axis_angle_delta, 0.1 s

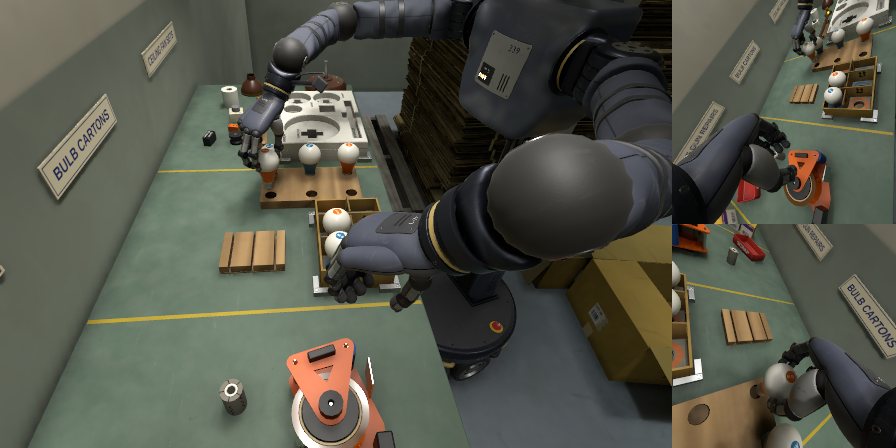R 661 -49 128, 1 0 -100, 86 50 1, 49, tips 15 14 124, 24 78 125, 6 79 125, -10 40 62, -21 39 57. L 629 448 252, 0 0 -100, -50 86 0, 27, tips 15 -26 124, 21 -68 125, 4 -68 125, -13 -68 122, -27 -71 109. Camera 774 657 574, -28 -68 -67, -94 35 4

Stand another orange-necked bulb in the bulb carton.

right position: -1.3 1.5 4.3; rotation: -0.50 0.84 0.20 0.1; gripper: 3.4; thumb: 0.1 1.8 -0.3; index: -0.1 -1.1 -0.2; middle: 0.0 -1.0 -0.2; ring: 0.0 0.0 -0.2; little: 0.1 0.0 -0.2
left position: 0.0 0.0 0.0; gripper: 2.6; thumb: 0.0 0.0 0.0; index: 0.0 0.0 0.0; middle: 0.0 0.0 0.0; ring: 0.0 0.0 0.0; little: 0.0 0.0 0.0
